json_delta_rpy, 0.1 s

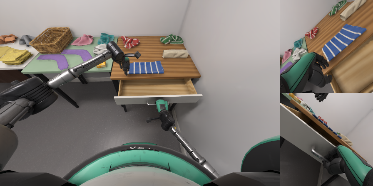R 431 -129 711, 42 2 -91, 90 3 42, 0, tips 16 47 122, 22 54 125, 5 48 123, -13 53 121, -27 63 109. L 590 89 905, -9 0 -100, -99 8 9, 29, tips 15 -25 124, 21 -69 125, 4 -68 125, -13 -69 121, -28 -71 109. Base. Head 0 52. Camera 106 0 1348, 57 0 -82, 0 -100 0

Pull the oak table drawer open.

{"right": {"position": {"x": -9.6, "y": -0.3, "z": 0.0}}}
